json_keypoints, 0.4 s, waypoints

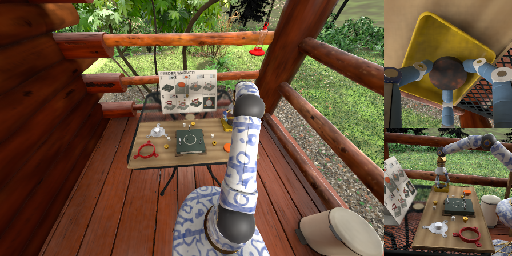R 592 -244 775, 1 -1 -100, 99 -11 1, 51, tips 0 -33 146, 29 16 146, -29 16 146. Camera 19 136 1378, 67 -12 -73, -18 -98 0
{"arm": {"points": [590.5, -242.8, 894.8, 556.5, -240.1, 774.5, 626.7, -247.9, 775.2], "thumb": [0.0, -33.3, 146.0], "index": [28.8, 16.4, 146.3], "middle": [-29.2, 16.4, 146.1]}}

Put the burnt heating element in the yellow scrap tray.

{"arm": {"points": [590.4, -242.4, 888.1, 563.9, -240.6, 767.7, 619.7, -246.8, 768.4], "thumb": [0.0, -27.4, 144.0], "index": [21.2, 11.8, 143.6], "middle": [-21.3, 12.3, 143.5]}}
